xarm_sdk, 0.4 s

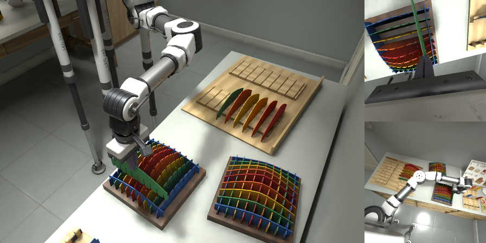R 591 -534 982, 1 0 -100, -7 -100 0, 1. Base. Camera 965 -888 1631, -37 62 -69, 85 52 1
arm.set_servo_cartesian([591.0, -534.4, 981.9, 179.9, -0.4, -4.2])
arm.set_gripper_position(6)
base.move(0.0, 0.0, 0.0)

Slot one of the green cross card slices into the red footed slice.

arm.set_servo_cartesian([591.2, -534.2, 945.6, 179.9, -0.4, -4.2])
arm.set_gripper_position(0)
base.move(0.0, -0.1, 0.0)
